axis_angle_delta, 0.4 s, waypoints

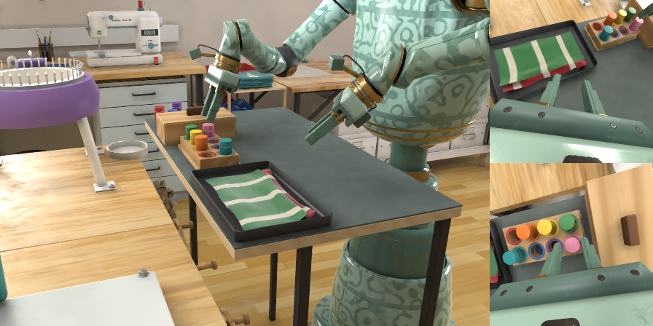R 531 -144 92, 38 0 -93, 0 -100 0, 35. L 408 192 123, 58 -40 -71, -57 -82 -1, 39. Base. Camera 884 1049 427, -33 -87 -35, -94 35 1

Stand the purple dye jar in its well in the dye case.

right position: 0.1 -7.0 3.2; gripper: 3.8
left position: 0.0 0.0 0.0
base: 0.0 0.0 0.0
